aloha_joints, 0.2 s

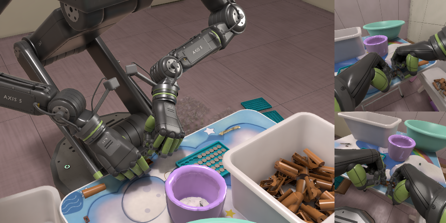R joints -20 48 -21 118 23 -34 56, 338 -199 6, 5 48 -88, 100 -9 1, 0, tips 18 37 105, 19 53 106, 7 44 68, -10 41 60, -22 40 55. L joints 33 11 -88 96 -12 -45 98, 339 -180 24, -1 -57 -82, -94 28 -19, 0, tips 21 -44 81, 19 -40 121, 6 -44 75, -10 -40 66, -22 -39 60. Torso joints 236. Camera 827 -602 624, -57 57 -59, 71 71 0
[0.579, 0.200, -1.537, 1.672, -0.213, -0.789, 1.716, 0.00, 0.021, -0.044, 0.081, 0.019, -0.040, 0.121, 0.006, -0.044, 0.075, -0.010, -0.040, 0.066, -0.022, -0.039, 0.060, -0.343, 0.831, -0.361, 2.066, 0.397, -0.588, 0.977, 0.00, 0.018, 0.037, 0.105, 0.019, 0.053, 0.106, 0.007, 0.044, 0.068, -0.010, 0.041, 0.060, -0.022, 0.040, 0.055, 0.236]

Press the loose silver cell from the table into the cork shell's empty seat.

[0.594, 0.240, -1.536, 1.716, -0.185, -0.767, 1.704, 0.00, 0.021, -0.045, 0.081, 0.017, -0.045, 0.123, 0.006, -0.044, 0.075, -0.010, -0.040, 0.066, -0.022, -0.038, 0.061, -0.342, 0.829, -0.365, 2.060, 0.397, -0.586, 0.974, 0.00, 0.017, 0.039, 0.105, 0.019, 0.053, 0.106, 0.007, 0.044, 0.068, -0.010, 0.041, 0.060, -0.021, 0.040, 0.055, 0.236]
